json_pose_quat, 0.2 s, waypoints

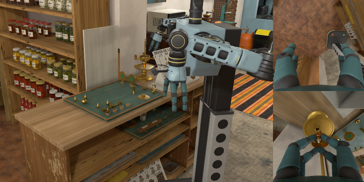R 90 -768 222, 36 -2 -93, 20 98 6, 11, tips 19 -13 130, 19 14 131, -19 5 128, -19 -5 127. L 262 427 336, 0 0 -100, 0 -100 0, 112, tips 19 66 131, 19 -66 131, -19 -66 131, -19 66 131. Base. Camera 552 1350 751, -15 -92 -37, -99 16 1
{"right": {"position": [0.090, -0.768, 0.222], "rotation": [0.183, 0.106, 0.977, 0.011], "gripper": 0.011, "thumb": [0.019, -0.013, 0.130], "index": [0.019, 0.014, 0.131], "middle": [-0.019, 0.005, 0.128], "ring": [-0.019, -0.005, 0.127]}, "left": {"position": [0.262, 0.427, 0.336], "rotation": [0.000, -1.000, 0.000, 0.001], "gripper": 0.112, "thumb": [0.019, 0.066, 0.131], "index": [0.019, -0.066, 0.131], "middle": [-0.019, -0.066, 0.131], "ring": [-0.019, 0.066, 0.131]}, "base": [0.000, 0.000, 0.000]}

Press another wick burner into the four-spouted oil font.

{"right": {"position": [0.091, -0.769, 0.217], "rotation": [0.179, 0.109, 0.978, 0.005], "gripper": 0.000, "thumb": [0.019, 0.013, 0.116], "index": [0.018, -0.028, 0.099], "middle": [-0.019, -0.026, 0.103], "ring": [-0.019, 0.026, 0.103]}, "left": {"position": [0.262, 0.428, 0.336]}}
